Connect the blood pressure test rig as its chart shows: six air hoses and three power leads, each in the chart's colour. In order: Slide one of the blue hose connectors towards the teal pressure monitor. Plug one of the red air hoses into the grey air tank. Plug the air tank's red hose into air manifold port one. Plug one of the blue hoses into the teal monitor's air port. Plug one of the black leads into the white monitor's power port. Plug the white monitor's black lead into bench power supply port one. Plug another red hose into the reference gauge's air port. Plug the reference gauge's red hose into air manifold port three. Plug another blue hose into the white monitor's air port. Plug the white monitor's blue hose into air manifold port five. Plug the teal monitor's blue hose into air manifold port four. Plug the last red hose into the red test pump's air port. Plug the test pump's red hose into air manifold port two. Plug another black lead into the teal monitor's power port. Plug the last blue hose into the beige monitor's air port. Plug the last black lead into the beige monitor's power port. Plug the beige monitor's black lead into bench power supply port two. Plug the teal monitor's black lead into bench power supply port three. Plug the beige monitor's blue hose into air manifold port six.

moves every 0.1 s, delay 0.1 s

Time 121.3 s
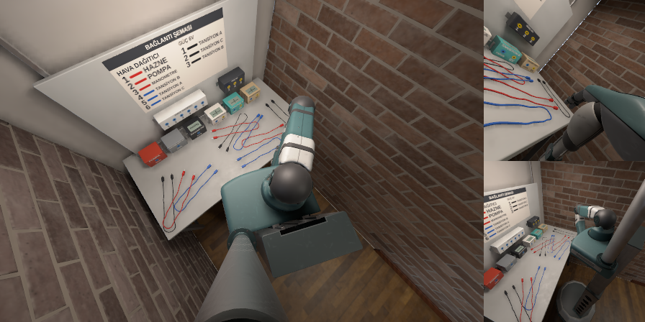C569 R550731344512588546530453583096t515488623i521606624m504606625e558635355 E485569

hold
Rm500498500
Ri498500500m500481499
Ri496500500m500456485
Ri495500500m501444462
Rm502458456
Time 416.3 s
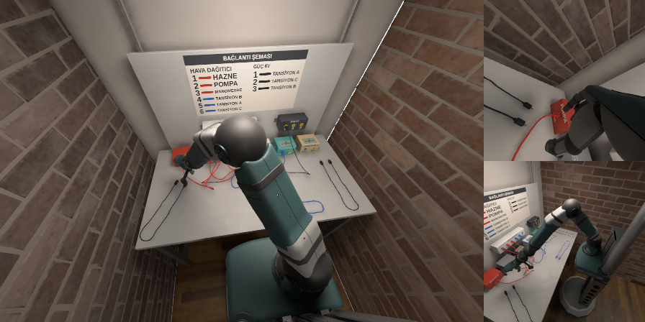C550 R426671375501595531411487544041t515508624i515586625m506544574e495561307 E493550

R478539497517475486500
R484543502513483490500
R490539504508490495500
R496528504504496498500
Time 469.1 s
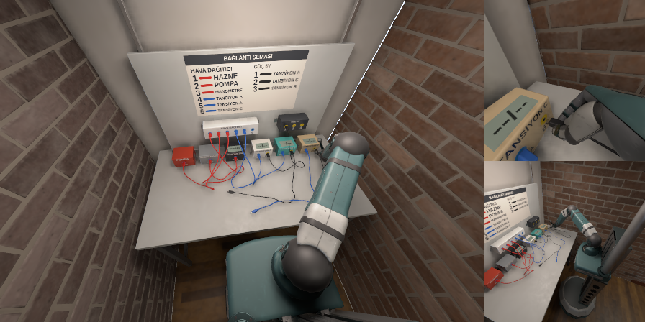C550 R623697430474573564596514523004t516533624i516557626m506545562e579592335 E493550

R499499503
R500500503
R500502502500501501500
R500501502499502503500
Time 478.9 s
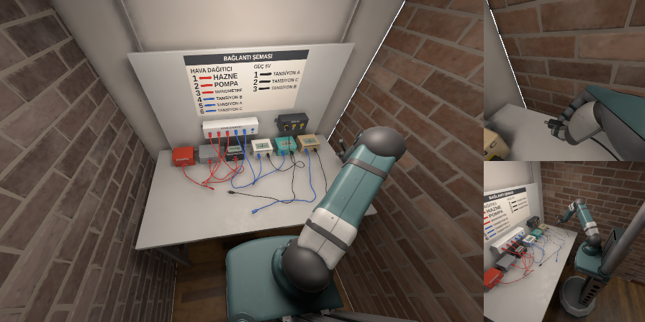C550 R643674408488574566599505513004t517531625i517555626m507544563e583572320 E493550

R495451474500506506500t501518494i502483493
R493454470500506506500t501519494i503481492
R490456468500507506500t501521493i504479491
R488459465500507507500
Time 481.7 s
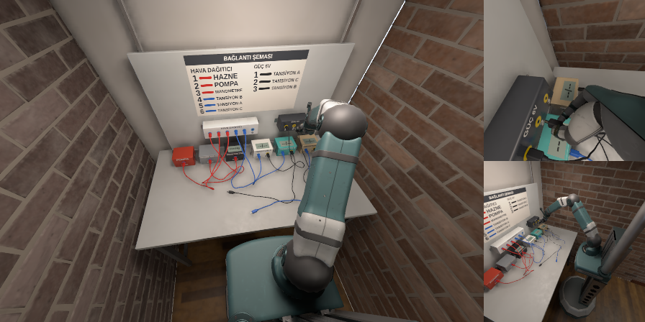C550 R582658436456566561585553504003t517531624i516555626m507545563e557565327 E493550

hold
hold
hold
R499499501
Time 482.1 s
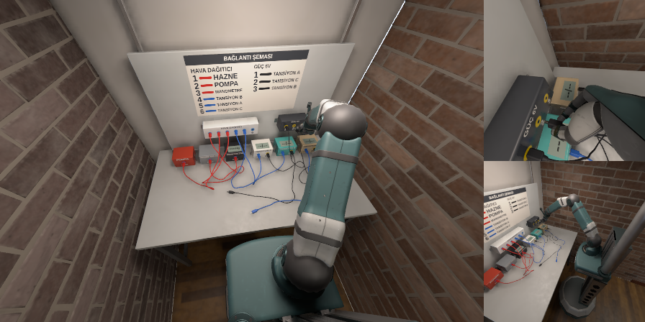C550 R582658436456566561585553504004t517531624i517555626m507545563e557565327 E493550

R498499503
R498500504500499500500
R499500504
R499500504
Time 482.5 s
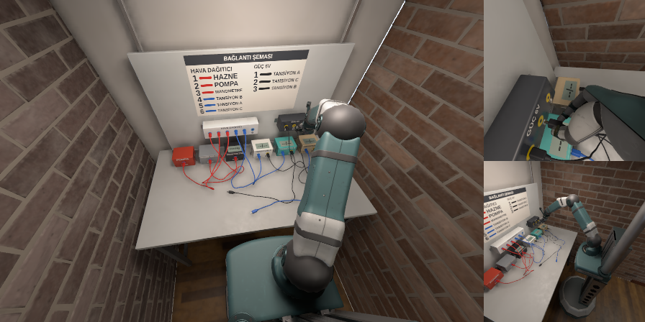C550 R581658438456566561585553505004t517531624i517555626m507545563e557566328 E493550

R499499504
R499499504
R500499504
R500500503
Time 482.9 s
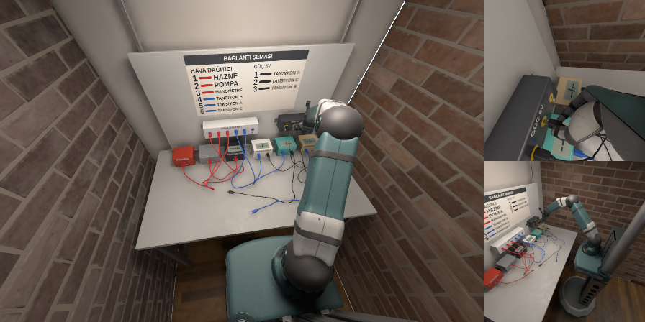C550 R581657439455566561585553505004t517531624i517555626m507545563e557567329 E493550

R500502502500499500500
R499501503499499499500
R500499504499499500500t501512496i501488495
R499498504498499500500t502514496i502486495
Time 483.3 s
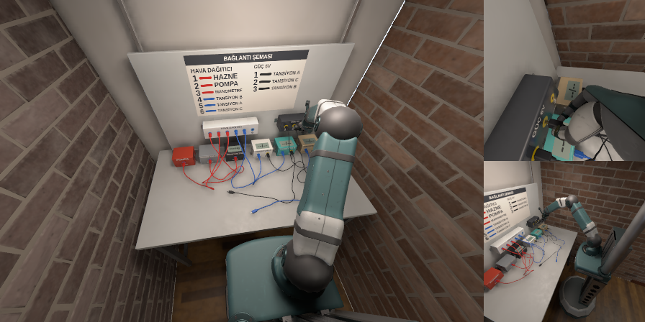C550 R581657440455566559585553506004t516531624i517555626m507545563e557568330 E493550

R498498505498498500500t503516495i503484494
Rt503518494i503482492
Rt504519494i503479491
Rt504520493i503478490
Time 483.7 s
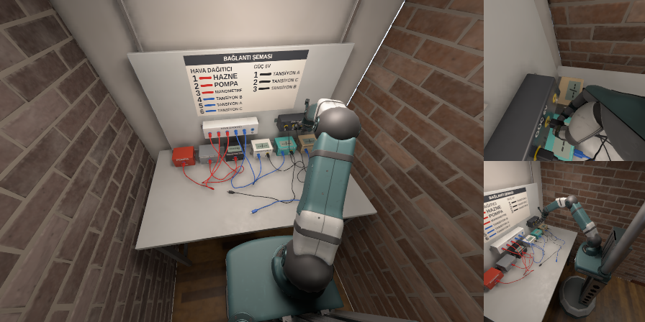C550 R580657441454568557585553506002t515533624i516554625m507545563e557569331 E493550

Rt505520493i504480491
hold
hold
hold
hold
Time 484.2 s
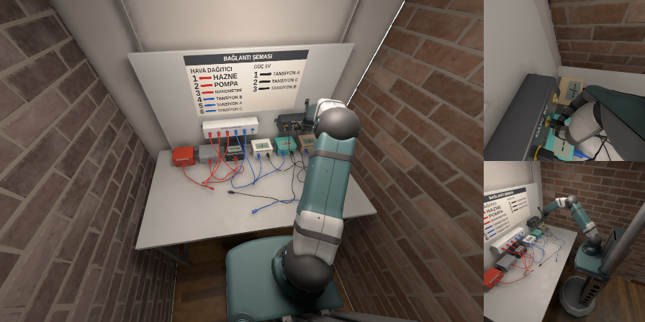C550 R580657441454568557585553506003t515532624i516555626m507545563e557569331 E493550

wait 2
R498500504504497497500t506524491i505475488
R497500506507494495500t507536483i508465479
R496499508505496496500t507537481i508463477
R496499509t507538480i509461476
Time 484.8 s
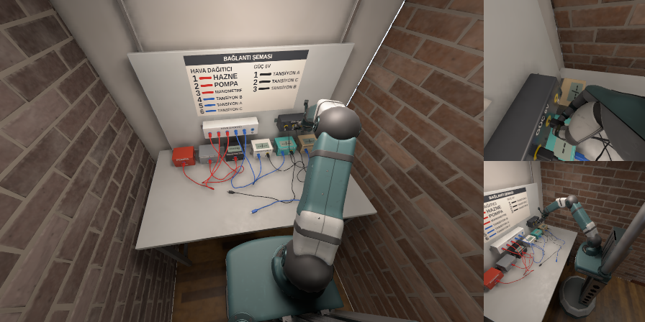C550 R580657442454567559587548513002t516533624i516555626m507545563e557568331 E493550

R495499510
R494498511501499500500
R495499509t504536482i509459475
R495499509
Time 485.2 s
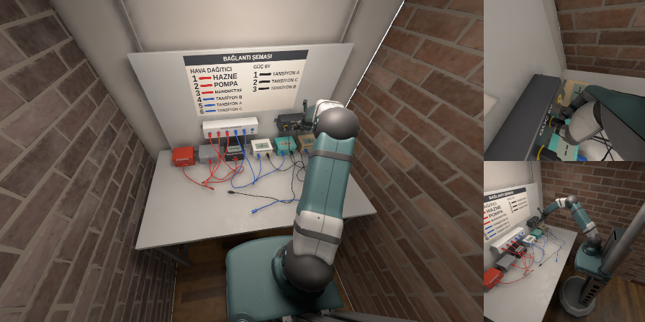C550 R579657444454567559587548513001t515536623i516557626m507545563e556569331 E493550

R494500509
hold
R497501506
R500502503501500499500
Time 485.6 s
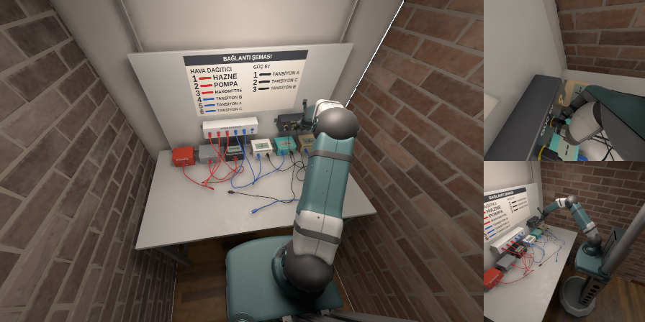C550 R579657444454566559587548513000t514536623i516558627m507545563e556569332 E493550

R502502501
R502502499
hold
Rt505536481i509459475
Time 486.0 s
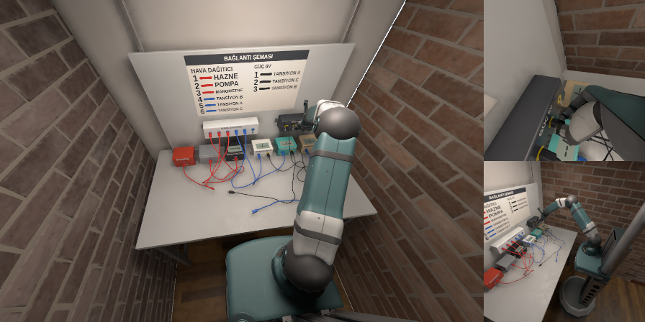C550 R581657443455566559587547513001t515535623i516557626m507545563e557568330 E493550

R501501500
hold
Rt503528487i506468483
Rt501510497i502488496
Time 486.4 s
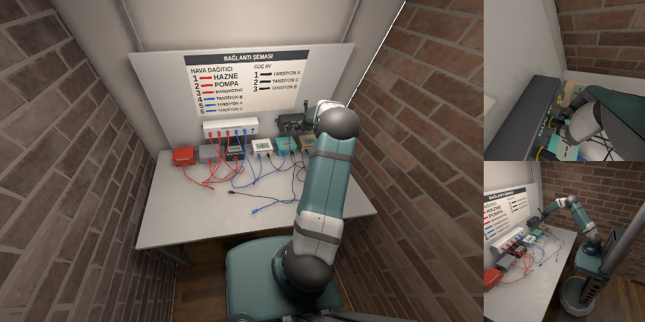C550 R581657443455566559587547513001t515535623i516557626m507545563e557568330 E493550

Rt500499500i500501500
R500500500t500497500i499503500
Rt500496500i499505500
Rt501484500i499519498m500498503
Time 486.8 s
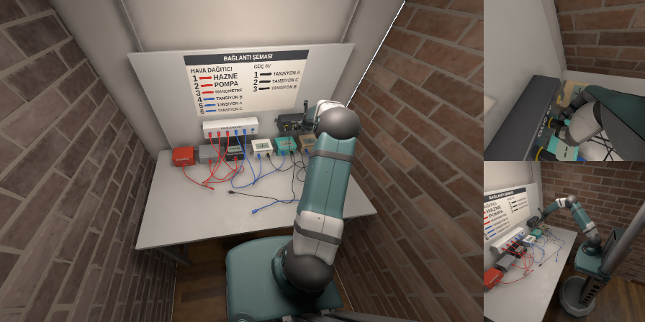C550 R581657443455566559587547513006t515531624i516559626m507545563e557568330 E493550

R500500500t501471500i500527498m500497505
Rt501481500i500521499m500499508
Rt500492500i500510500m500501507
Ri500501500m500501506
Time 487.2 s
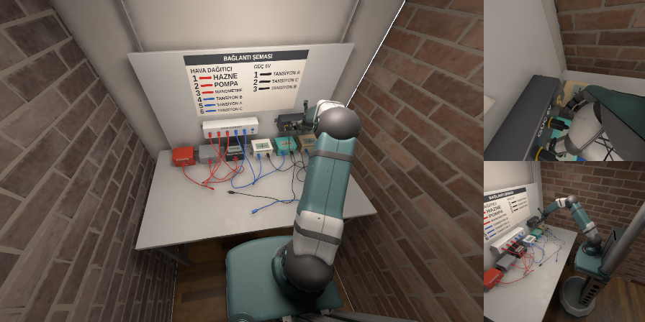C550 R581657443455566559587547513040t515509624i515584625m507543570e557568330 E493550

Ri500499500
hold
R501499499
R505494491500501500500
R509489480500502500500
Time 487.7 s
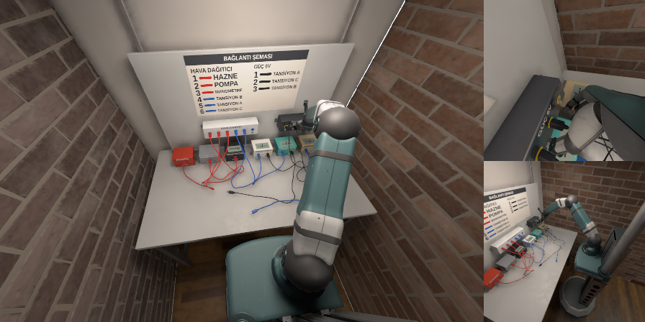C550 R581657442455566559587547513038t515510624i515583625m507543574e557567329 E493550

R512488465500503500500
R511490452500504500500
R505495444500503499500
R494500442499500498500
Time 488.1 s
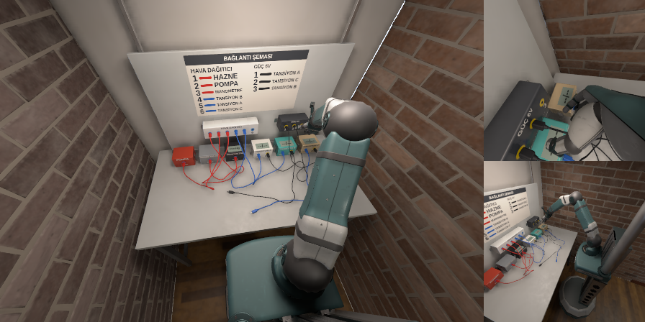C550 R585652426458566562588547509038t515510624i515583625m507543574e556555317 E493550

R476506450498495497500
R459510460498489496500
R448511469498484495500
R443509475498482494500
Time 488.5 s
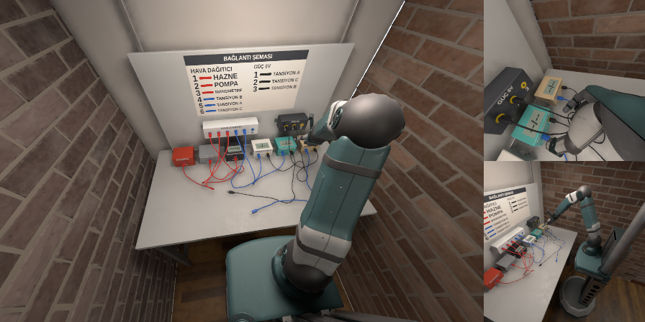C550 R574655405456569557589542518038t515510624i515583625m507543574e550547306 E493550

R441507478498480494500
R440506479498479494500
R439506479498478493500
R439505478499477493500
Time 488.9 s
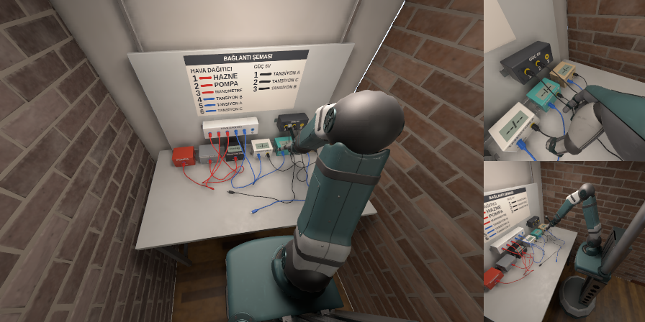C550 R550658395448575541584535542038t515510624i515583625m507543574e543544301 E493550

R439505477499477493500
R439507475499476493500
R440510473500476493500
R442514471501476493500
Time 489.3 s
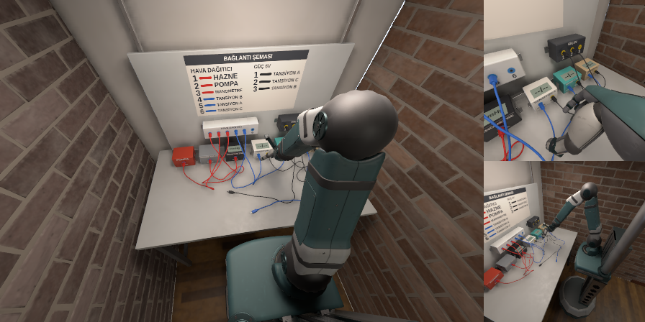C550 R526661384446581522568527568038t515510624i515583625m507543574e537542297 E493550

R445520469501476493500
R449526467501476493500
R458535467501479494500
R467542468501483495500
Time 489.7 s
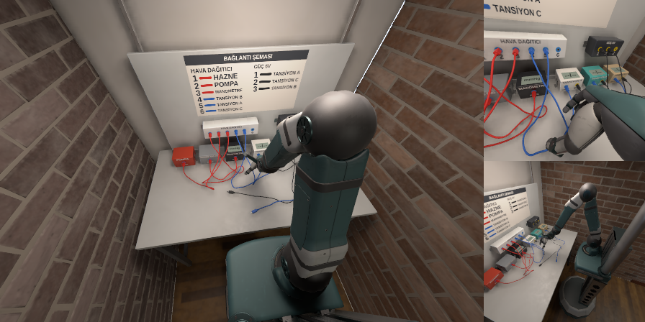C550 R506671370451587506544519588038t515510624i515583625m507543574e530544301 E493550

R479545474501488497500
R489543480500493498500
R496533487
R500522492500499500500
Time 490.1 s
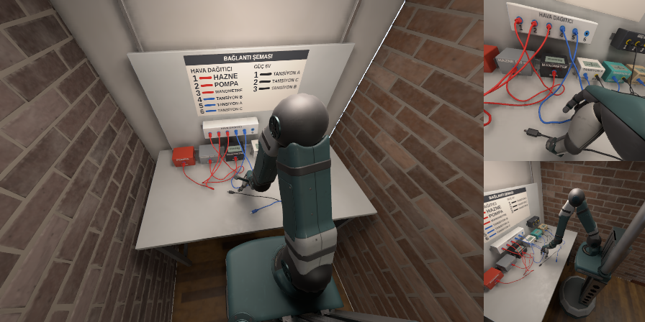C550 R499689360454589499531517594038t515510624i515583625m507543574e523554315 E493550

R501511496
hold
hold
hold
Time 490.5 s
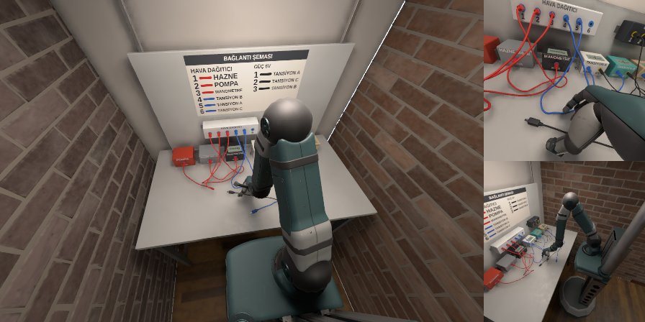C550 R499693358454589499531517594038t515510624i515583625m507543574e522556318 E493550

R500500500
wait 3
Rt500511500i500488500
Rt500512500
Rt500511500i500488500
Rt500509500i500495500
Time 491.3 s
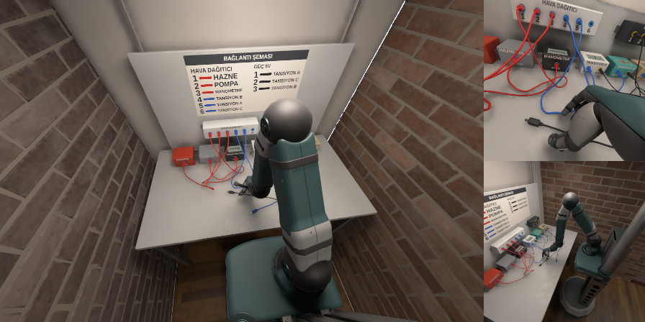C550 R499693358454589499531517594022t515521624i515572625m507543574e522556318 E493550

Rt500507500i500495500
Rt500502500i500496500
Ri500499500
Rt500504499i500494499
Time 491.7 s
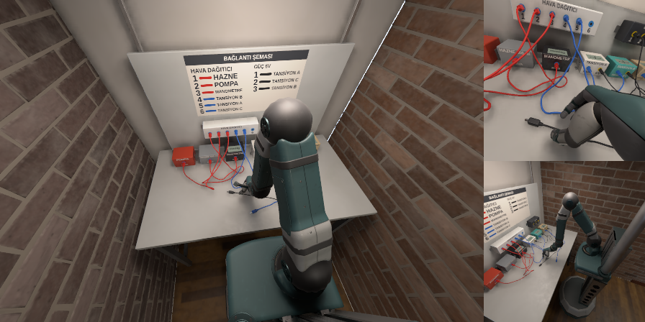C550 R499693358454589499531517594015t515525624i515567625m507543574e522556318 E493550

Rt500502500i500499500
Rt501507499i501493499
Rt500499500i500501500
Rt500499500
